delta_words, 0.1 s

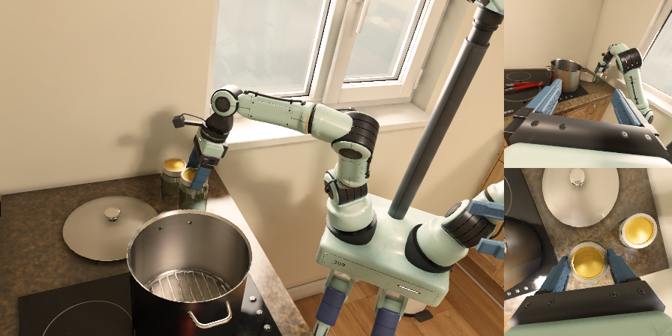R -60 652 875, -29 95 -7, -25 0 97, 69. L 499 482 586, -97 7 25, 24 -7 97, 94. Camera 811, 8 57 82, 99 -13 0

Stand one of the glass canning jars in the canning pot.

R right 1 up 5 near 2 tipaway 0 close 10 L right 0
